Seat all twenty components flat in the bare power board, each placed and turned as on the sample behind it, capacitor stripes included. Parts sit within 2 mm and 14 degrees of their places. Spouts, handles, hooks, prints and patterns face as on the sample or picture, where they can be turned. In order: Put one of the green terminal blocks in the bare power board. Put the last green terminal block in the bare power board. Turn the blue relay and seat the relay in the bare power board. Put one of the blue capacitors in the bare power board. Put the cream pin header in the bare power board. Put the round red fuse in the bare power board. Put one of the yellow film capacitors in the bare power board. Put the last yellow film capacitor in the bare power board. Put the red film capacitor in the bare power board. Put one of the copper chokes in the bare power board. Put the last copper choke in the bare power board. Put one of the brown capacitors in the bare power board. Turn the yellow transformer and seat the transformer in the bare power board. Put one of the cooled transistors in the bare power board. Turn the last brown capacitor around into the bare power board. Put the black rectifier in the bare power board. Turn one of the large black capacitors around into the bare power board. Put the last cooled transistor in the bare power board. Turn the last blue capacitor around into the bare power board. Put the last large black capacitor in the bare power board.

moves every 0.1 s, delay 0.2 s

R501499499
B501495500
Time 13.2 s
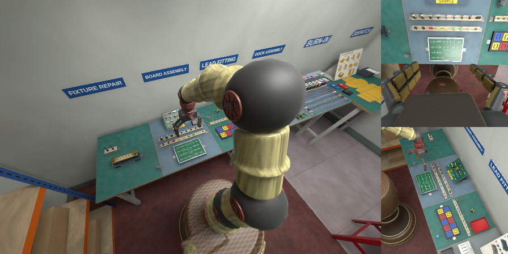C552 R496664369499600500590501543132e527533289

B503483500
B505467500
B507455500
B508448500
R502498500 B508448500
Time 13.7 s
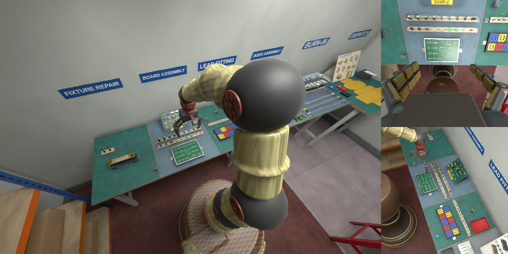C552 R498664370500600500590500543132e529533291

B506455500
B504468500
B502484500
hold
hold
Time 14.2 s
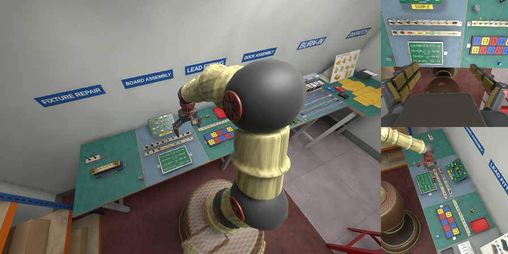C552 R495665368499600500590501543132e525534287

hold
hold
hold
hold
hold
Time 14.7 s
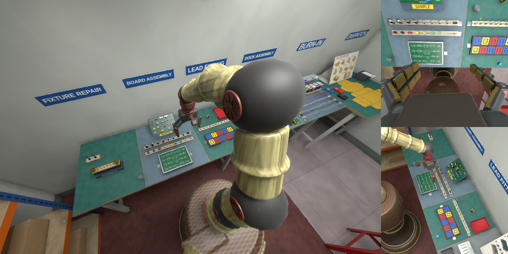C552 R496665369500600500590501543132e527533289

hold
R496499502500492500460
R491499506500483500460
R485498511500474500460
R481498513500468500500
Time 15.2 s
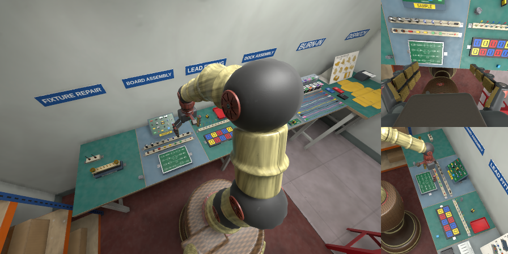C552 R494665370500600500585500553132e526534291

R480499513500466500460
R480499512500466500460
R480499513501465501460
R480501513501465501460
R480509513500466500460
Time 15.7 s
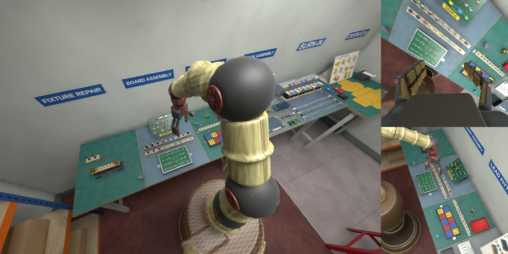C552 R482665378500600500531500595092e521537298

R481518513500466500460
R483531513500469501460
R485539510500474501460
R489546507500480501462
R493548505501486501500
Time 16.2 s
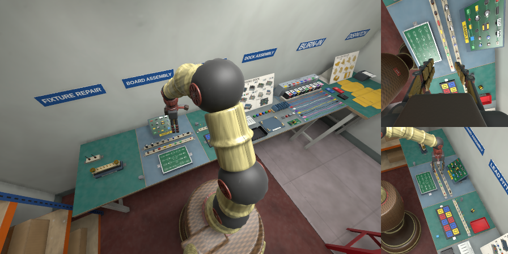C552 R472680384501600499475501597046e512544310

R497549502501491501500
R498549501501494501500
R499547501
R501545500501499500500
R501537499
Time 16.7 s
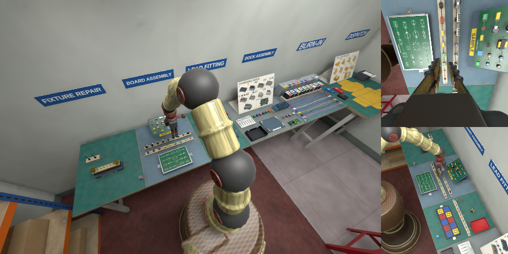C552 R470707386500600500462501593022e504556324

R501530499
R502520499
R502514498500500501500
R501506500
R501502500
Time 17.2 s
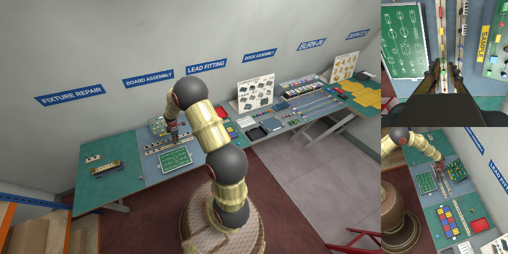C552 R470720386500600500462500592022e501565330

hold
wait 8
R502498499
R503497499
hold
hold
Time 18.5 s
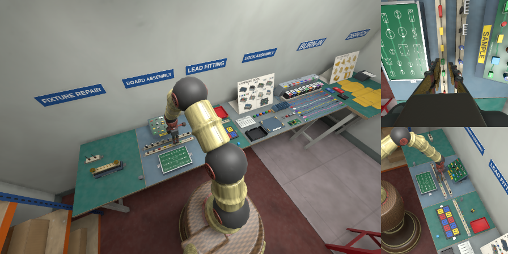C552 R470721386500600500462500593022e501565331

hold
R500502497
R499505495
R500509495
R501510498
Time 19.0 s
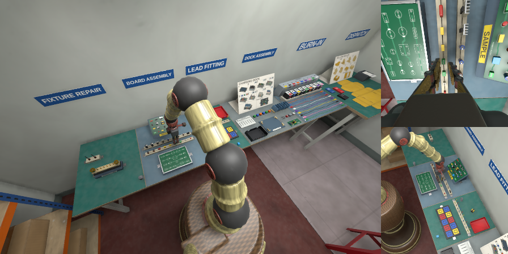C552 R470722385500600500462500593022e500566331

R502509499
R501507500500501500486
R501504500
R501502499
hold
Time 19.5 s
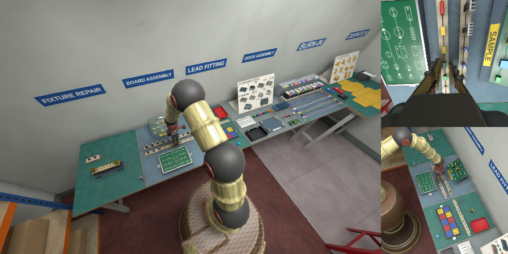C552 R470727384500600500463500593022e499569333

hold
R501498500
hold
R501498500500500500497
R501498500500500500497
R501498499500499500497
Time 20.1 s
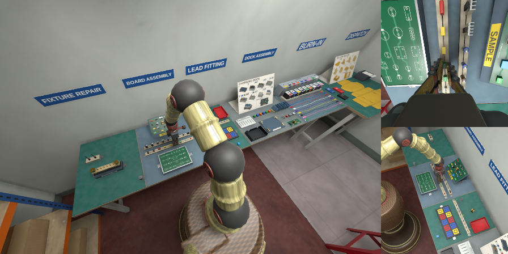C552 R470727384500600500463500593010e499569333

R501499499500499500497
R502499499500500500497
R502498500500500501497
R501498500500500501497
R501498500500500500497
R501499499500500500497
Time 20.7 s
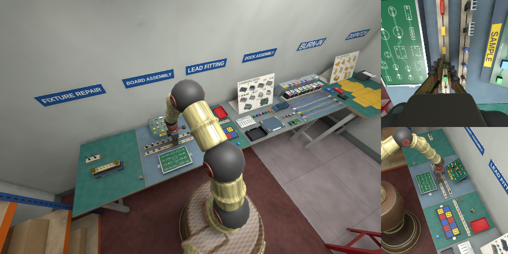C552 R470727384500600500462500593010e499569333

R501499499500500500497
R501498499500501500497
R501498500500500500497
R501495499500500500497
R501490499500500500497
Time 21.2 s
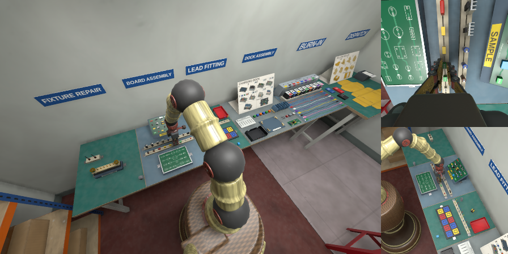C552 R470727384500600500463500593010e499569333

R500485493501500500497
R498482484500500500497
R495484471500500500497
R491489461500500500497
R489495453500500500497
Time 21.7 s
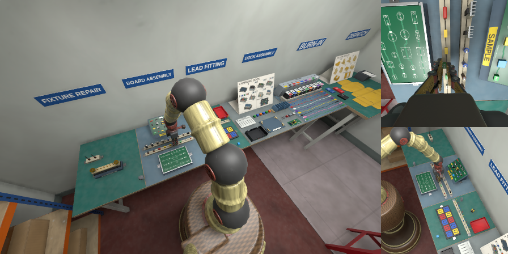C552 R469721380500600500463500593010e499563326

R489498452
R490500451
R489500451
R489499452
R490499455
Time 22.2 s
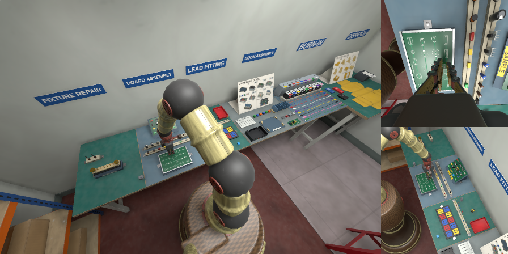C552 R463720355501600501463499593010e495558314

R492499460
R493500467
R495502476
R497504486499500501500
R499505493
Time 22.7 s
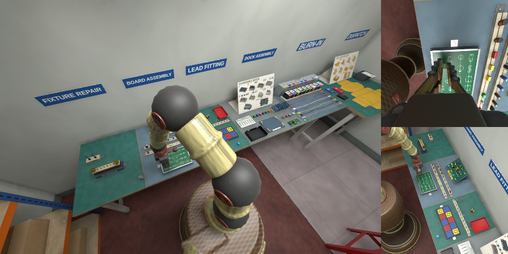C552 R457720334501600501463499593010e491555304

R501503498
hold
R501499500
R501499499
hold
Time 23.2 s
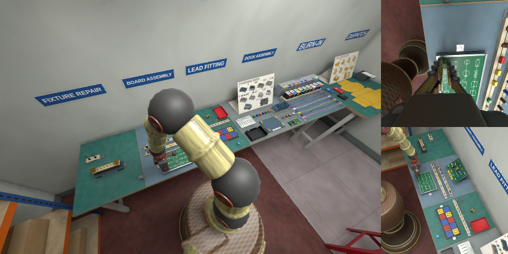C552 R457722332500600500463500593010e490556304

hold
hold
R502499500
hold
R502499500
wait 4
R501499500
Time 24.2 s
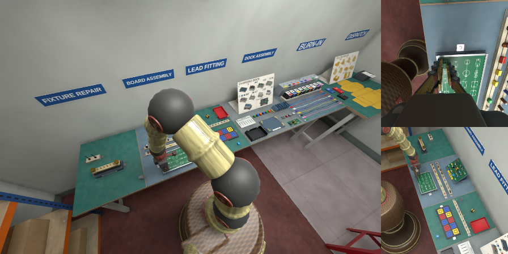C552 R457723332500600500463500593010e490557305

R501500500
R502502500
R502503500
R501503500
R501502500
hold
R501500499
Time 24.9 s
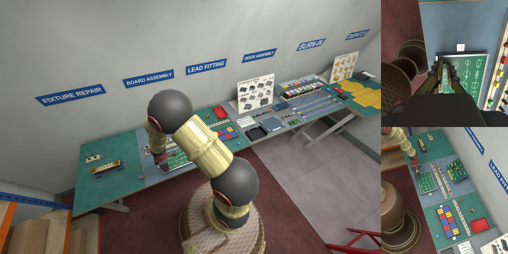C552 R457725332500600500463500593010e489558306

R501500499500500500497
R501500499500500500497
R501500499500500500497
R501500499500500500497
R501500499500500500497
R501500499500500500497
R502500499500500500497
R502500500500500501497
hold
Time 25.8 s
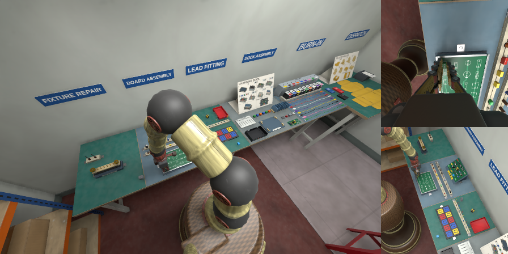C552 R457725332500600500463500593010e488558306

hold
hold
R501500499500500500510
R501500499500500500505
hold
hold
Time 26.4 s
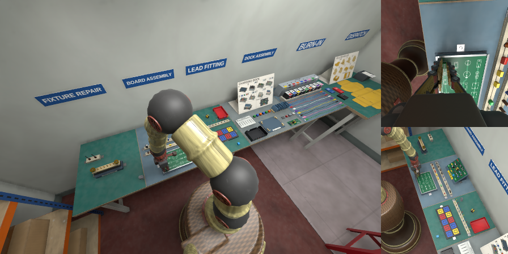C552 R457725332500600500463500593010e489558306

hold
hold
hold
hold
R502492500500500500507
R502484500
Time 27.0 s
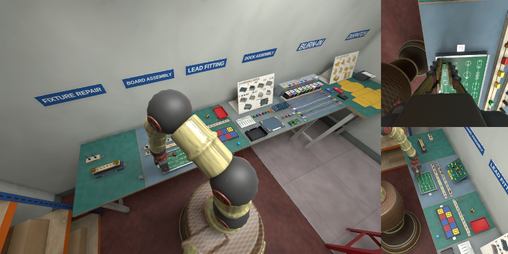C552 R457725332500600500463500593015e489558306

R502477502
R505475507
R510481521
R515489534
R519496544
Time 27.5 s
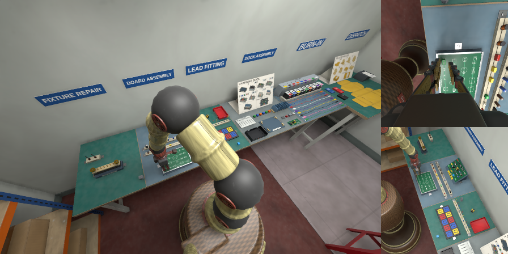C552 R458716335500600500463500593022e495552304

R520498550
R521498551
R522498551
R522499550
R522499550
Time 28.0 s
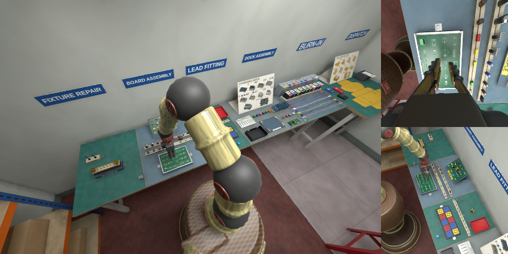C552 R469715362499600499463501593022e502555316

R521499549
R519501545
R514508534
R509515522
R505517510
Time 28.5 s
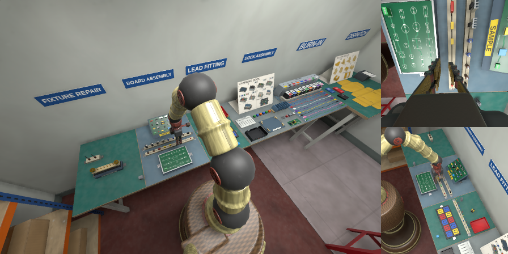C552 R478716384499600499463501593022e506562329

R502514502
R501508498
R500502499
R500499500501500500500
hold
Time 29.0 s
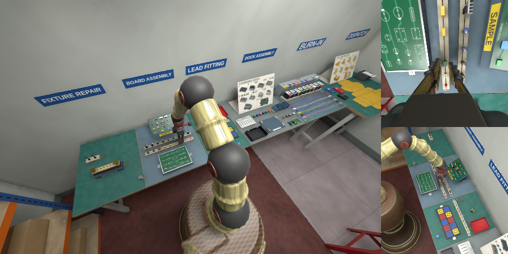C552 R480723388500600499463500593022e505567333

R501499500
hold
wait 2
R501501499
R501504499
R501507499
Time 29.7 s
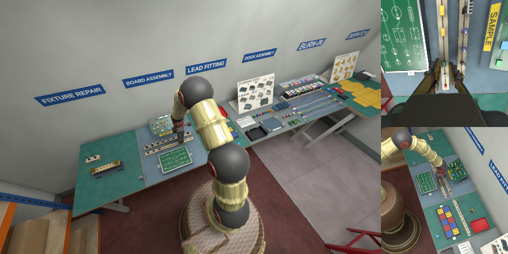C552 R480723388500600500463500593022e505567334

R501507500500500500486
R501505499
R501502499
R501500499
hold
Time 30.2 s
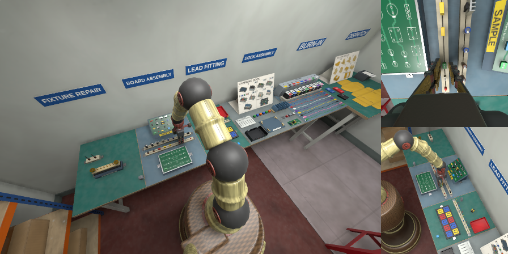C552 R480727388500600500463500593021e504569335

hold
R501499500500500500496
hold
hold
R501493499
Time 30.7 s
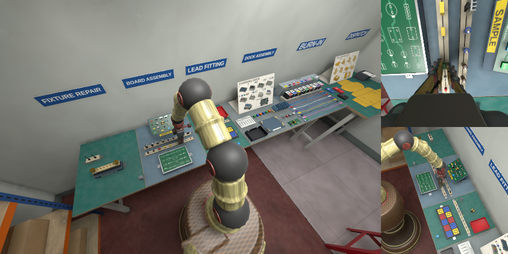C552 R480727388500600500463500593010e504569335

R502487496
R505482488
R509483478
R514487466
R517493458
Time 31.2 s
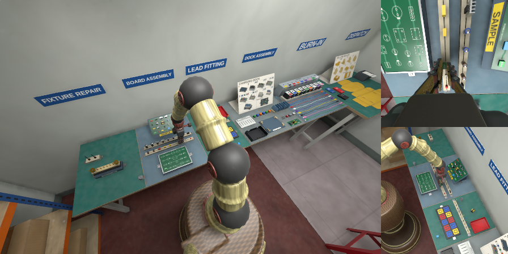C552 R482722383500600500463500593010e506564330

R518497454
R518499453
R517499455
R517499458
R514499465
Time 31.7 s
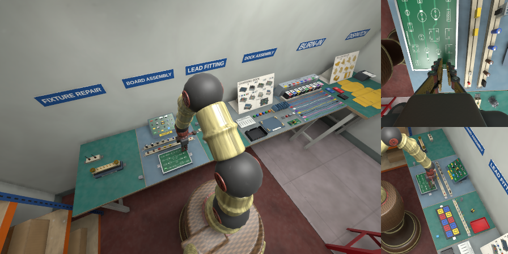C552 R490720360500600501463499593010e510556319

R512501472
R508503482
R505505490
R502504496
R501502499
